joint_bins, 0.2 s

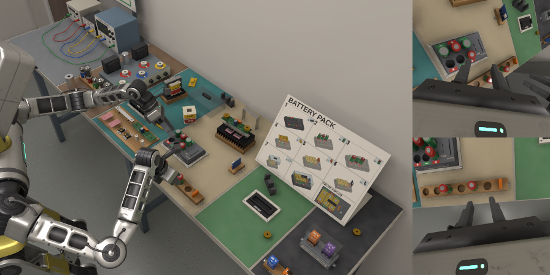R joints 60 33 -47 99 -123 92 20, 541 -142 116, 39 20 -90, 46 -89 0, 35. L joints 64 21 -45 80 -121 78 30, 610 67 134, 44 -43 -79, -27 -90 34, 44. Torso joints 393. Base. Camera 318 -967 1186, 27 64 -71, 92 -39 1

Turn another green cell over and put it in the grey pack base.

132 113 121 104 128 116 106 82 118 138 144 144 146 122 131 103 128 128 128 128
